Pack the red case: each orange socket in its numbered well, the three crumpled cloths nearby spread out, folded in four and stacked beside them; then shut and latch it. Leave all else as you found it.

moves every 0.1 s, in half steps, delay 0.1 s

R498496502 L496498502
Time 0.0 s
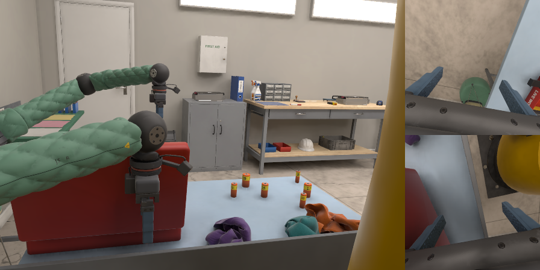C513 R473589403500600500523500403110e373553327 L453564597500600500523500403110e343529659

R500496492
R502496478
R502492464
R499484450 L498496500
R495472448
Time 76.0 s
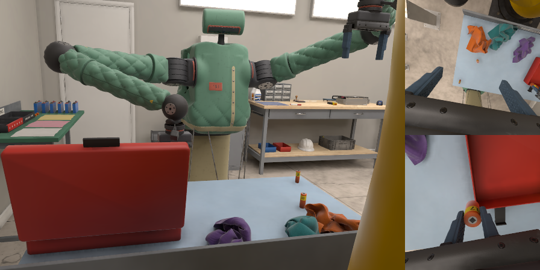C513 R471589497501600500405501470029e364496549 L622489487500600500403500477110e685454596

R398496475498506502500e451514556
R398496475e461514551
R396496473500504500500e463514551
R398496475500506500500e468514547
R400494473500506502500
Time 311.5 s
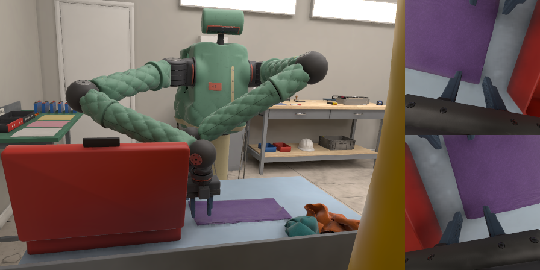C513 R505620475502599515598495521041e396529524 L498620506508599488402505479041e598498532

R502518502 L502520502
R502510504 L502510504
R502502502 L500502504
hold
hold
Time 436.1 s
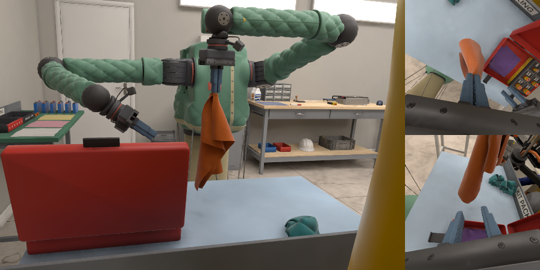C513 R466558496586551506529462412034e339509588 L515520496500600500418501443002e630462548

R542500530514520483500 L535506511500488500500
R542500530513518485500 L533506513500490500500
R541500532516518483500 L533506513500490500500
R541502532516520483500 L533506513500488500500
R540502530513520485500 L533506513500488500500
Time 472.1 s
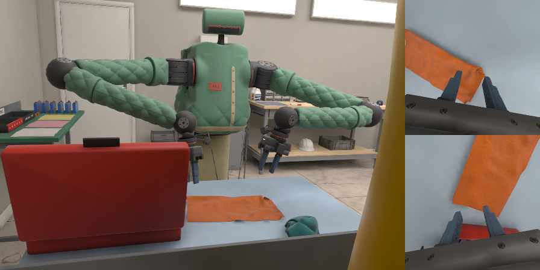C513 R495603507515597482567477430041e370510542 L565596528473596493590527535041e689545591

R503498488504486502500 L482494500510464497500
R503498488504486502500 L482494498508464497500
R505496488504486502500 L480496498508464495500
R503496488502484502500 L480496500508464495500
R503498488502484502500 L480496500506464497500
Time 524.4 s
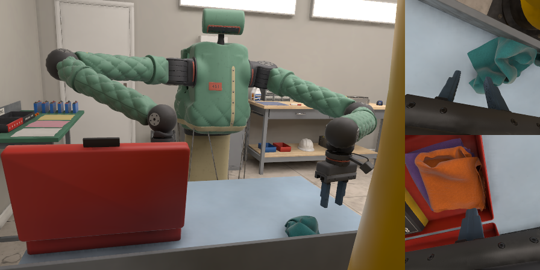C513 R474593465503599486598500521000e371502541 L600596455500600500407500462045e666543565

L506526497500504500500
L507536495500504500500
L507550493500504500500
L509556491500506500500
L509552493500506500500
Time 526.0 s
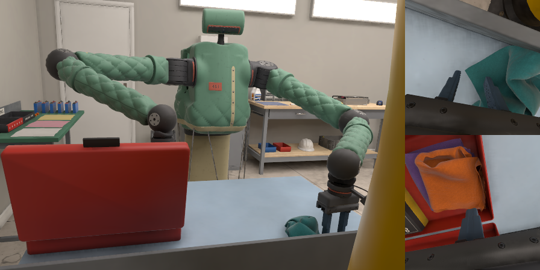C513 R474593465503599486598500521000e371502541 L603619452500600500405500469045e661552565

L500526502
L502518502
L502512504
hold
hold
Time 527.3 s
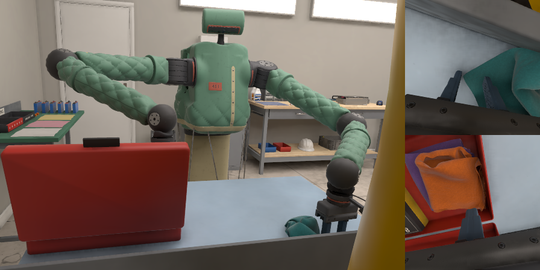C513 R474593465503599486598500521000e371502541 L602624451499600500405499469009e660554565

L504504504500500498495
hold
L502504504502500500493
L504504504502500500495
L502504504500500500500
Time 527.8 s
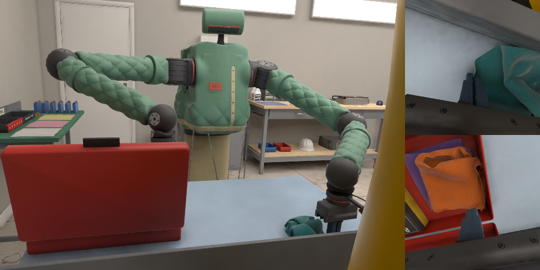C513 R474593465503599486598500521000e371502541 L603624451500600500405500469004e660554565

L502504504
hold
hold
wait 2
R502494504504502498530 L502494504
R503492508506506497500 L501482506500504500500
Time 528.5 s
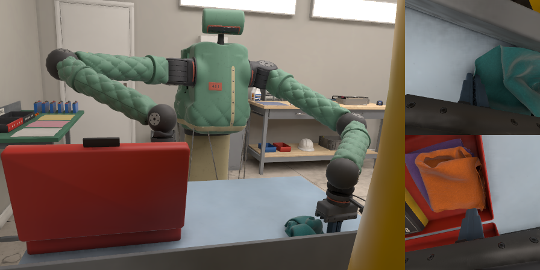C513 R474593465504599488598499520000e371502541 L603624452500600500405500469002e660554565

R503486514511510493500 L497460506500508500500e493482487
R504480520517514489500 L495440508500510500500e497470486
R506476523519518486500 L495424508500512500500
R508474525521520484500 L495420510500512500500
R506474527524520482500 L495418508500512500500
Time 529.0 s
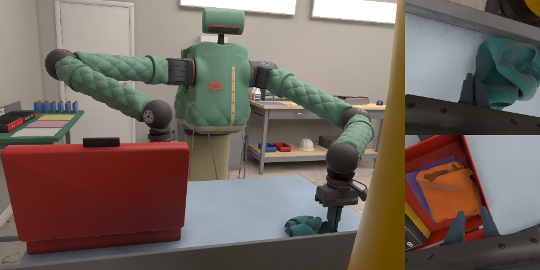C513 R475589470513599501599487505030e369502543 L601609453500600500402500478002e663547565

R506474525524520482500 L493420507502514500500
R506476523523520484500 L495420508502514500500
R508474523523520484500 L493416509500514500500e495466486
R510476523523520484500 L489422513500516500500e495464486
R510478523523520484500 L482420519500520500500
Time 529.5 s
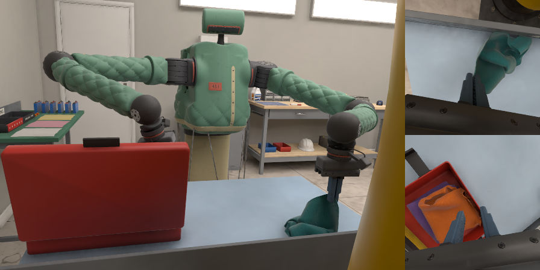C513 R477583475531593518594473482030e365504547 L599587455500600500400500491002e666537564

R510478521521518484500 L476424524500524500500
R512480521521518484500 L469424529500528500500
R514484519521518484500 L463426535502530500500
R514484519521518484500e505508494 L460426539502532500500e483488484
R515482517521518486500 L458428539500532500500e489466485
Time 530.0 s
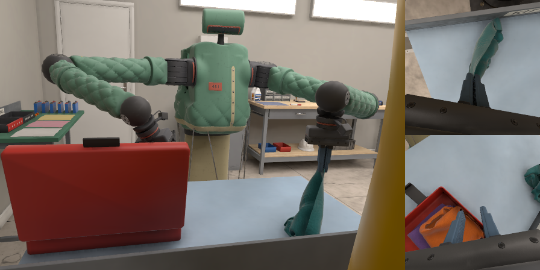C513 R480578481550581531584465458030e363506550 L589566464500600500402500520002e667530562

R515482517521520486500 L459428537500534500500e487460483
R514484519519518486500 L461426537500534500500e485466483
R515482517520518484500 L458426539502532500500e483466482
R517482518521518484500 L458426539502532500500e489440485
R515484517521518486500 L459428537500532500500e487436485
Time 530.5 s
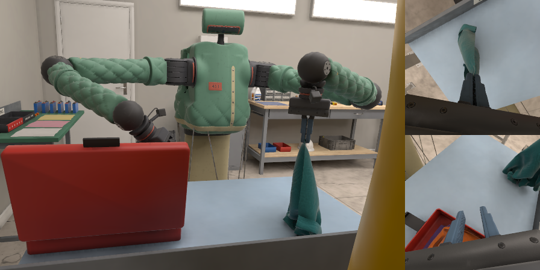C513 R484575484564568535571464439030e360509553 L578548472501600500412501547002e667516560

R513484517521518486500 L461426537500532500500e483450484
R515482515521518484500e504512496 L458424539502534502500e481436486
R515484515520518484500e500518502 L460428539502532502500e483438488
R515480513519520486500e498516504 L460426539500532500500e477432486
R513486515521520486500e497518506 L458434539500532500500e475434488
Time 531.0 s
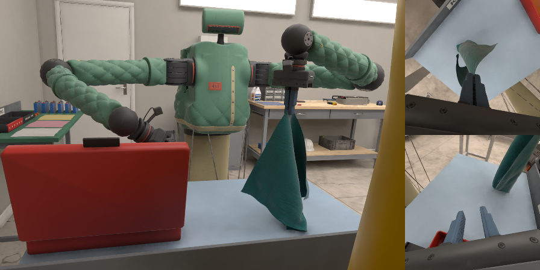C513 R487571488579551534554470421030e357512557 L567529482500600500430500571002e665498559

R515484515521518484500 L458436539500530500500e475448488
R519490516521518484500 L456444538500530502500e471470483
R523494512521520484500 L454452538502530502500e471464485
R523498512523520484500 L456460540502528500500e471448489
R523498512524520482500 L456462542500526500500e473460490
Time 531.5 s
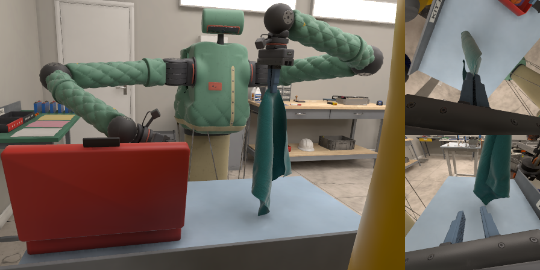C513 R493569491592530526532483407030e354516561 L553515493500600500455500589002e660483558

R523498514522522482500 L454462542500526500500e469482483
R523498512521520484500 L454464540500526500500e466492479
R521498510521518486500 L457466536500526500500e468490481
R519498510517516487500 L465472531500522500500
R515500507513514489500 L474478526500516500500
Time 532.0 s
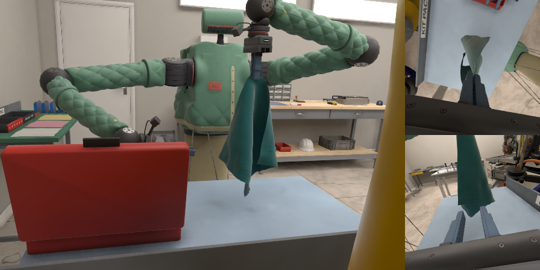C513 R497570493598514515516497401030e353521564 L542507501501600500474500597002e654478555

R509498507509508493500 L484486519500510502500
L495492510
hold
hold
hold
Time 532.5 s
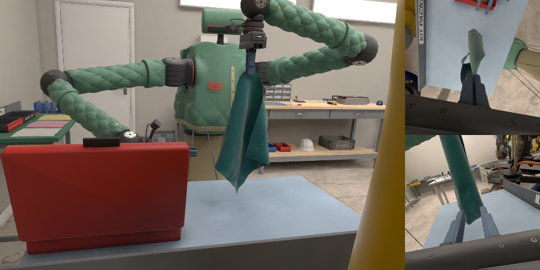C513 R498570494599510512512500401030e352522564 L540505503500600500478500598002e653477554

hold
hold
hold
hold
hold
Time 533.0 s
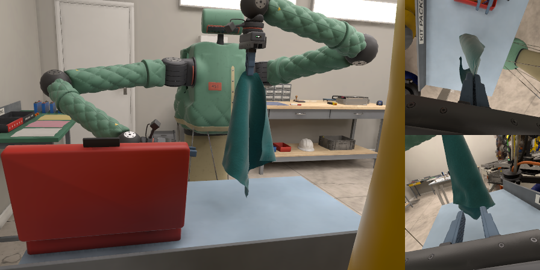C513 R498570494599510512512500401030e352522564 L540505503500600500478500598002e652477554

hold
hold
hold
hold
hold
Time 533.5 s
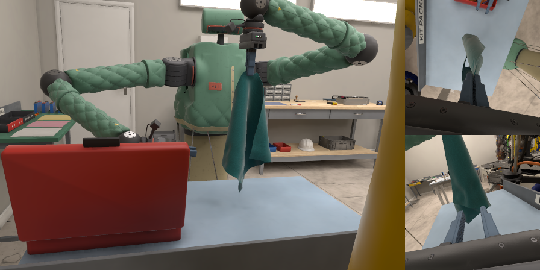C513 R498570494599510512512500401030e352522564 L540506503500600500478500598002e652477554

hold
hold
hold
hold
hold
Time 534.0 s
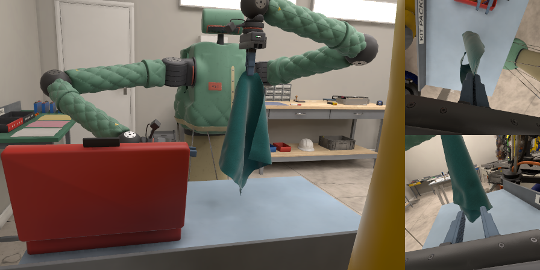C513 R498570494599510512512500401030e352522564 L540505503500600500478500598002e652477554

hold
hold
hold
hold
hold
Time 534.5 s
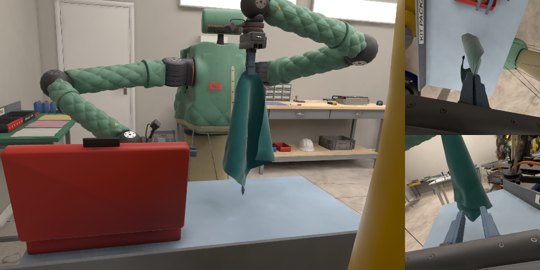C513 R498570494599510512512500401030e352522564 L540505503500600500478500598002e652477554

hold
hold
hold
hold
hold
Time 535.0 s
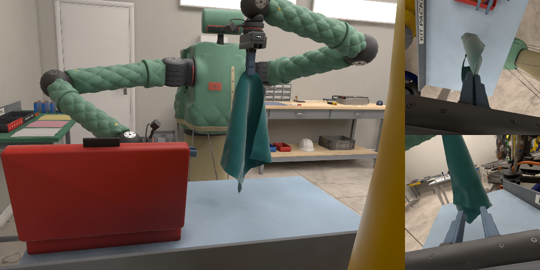C513 R498570494599510512512500401030e352522564 L540505503500600500478500598002e652477554

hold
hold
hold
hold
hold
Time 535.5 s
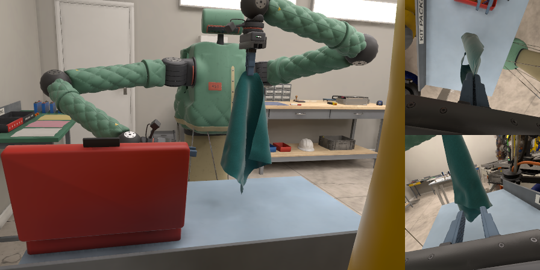C513 R498570494599510512512500401030e352522564 L540505503500600500478500598002e652477554

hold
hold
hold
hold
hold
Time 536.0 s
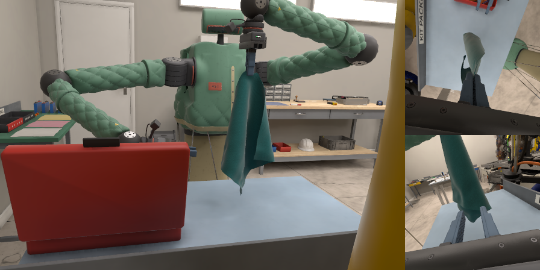C513 R498570494599510512512500401030e352522564 L540506503500600500478500598002e652477554

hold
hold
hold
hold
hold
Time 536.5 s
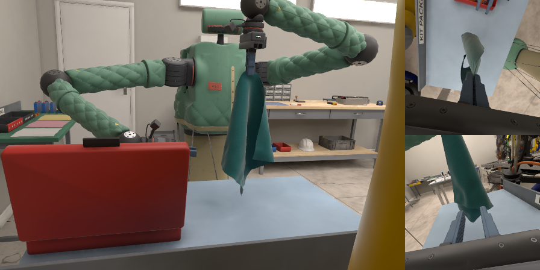C513 R498570494599510512512500401030e352522564 L540506503500600500478500598002e652477554

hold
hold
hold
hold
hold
